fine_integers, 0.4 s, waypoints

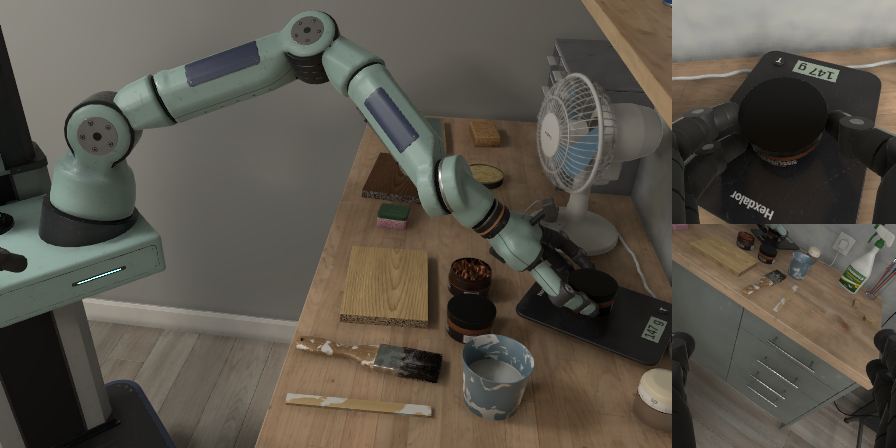R 473 -35 234, 42 78 -46, 90 -31 30, 152, tips 0 -92 177, 15 90 178, -15 90 178. L 733 741 54, 58 57 -58, 70 -71 0, 71, tips 0 47 177, 15 -47 178, -15 -46 178. Camera 1181 -50 670, -70 49 -52, 57 82 0
47335,-3477,23447,-18301,-15659,-13642,15230,0,-9176,17672,1517,9013,17823,-1517,9013,17823,73303,74081,5388,-23281,-9516,-12024,7098,0,4728,17671,1517,-4668,17801,-1517,-4572,17781

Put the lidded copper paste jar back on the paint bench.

47328,-3491,23459,-18300,-15659,-13644,15230,0,-9174,17672,1517,9011,17824,-1517,9011,17824,73188,74159,5331,-23280,-9522,-12023,5251,0,3639,17463,1517,-3682,17673,-1517,-3766,17664
